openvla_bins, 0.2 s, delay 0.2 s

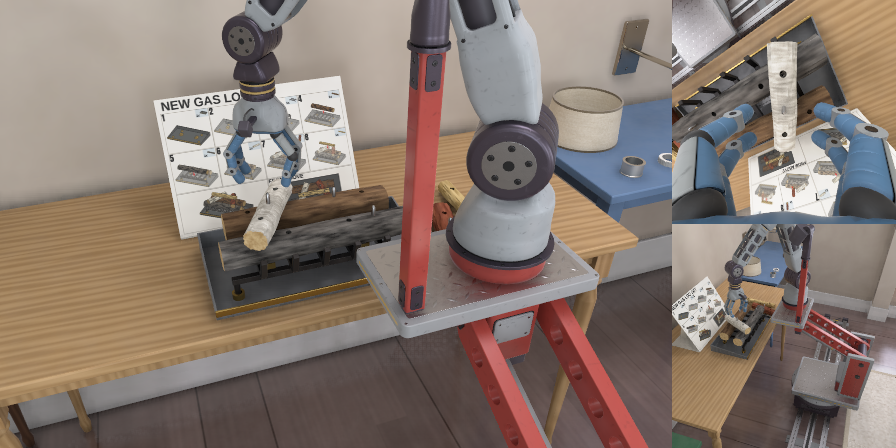R -129 -93 1095, 2 84 55, -99 -8 15, 67, tips 19 -42 147, 18 41 146, -18 42 147, -18 -42 146. Base. Camera 750, -2 -83 -56

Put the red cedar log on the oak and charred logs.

128 128 128 128 128 128 136 128 128 128 128 128 128 128 128 128 128 128 128 128 128 128
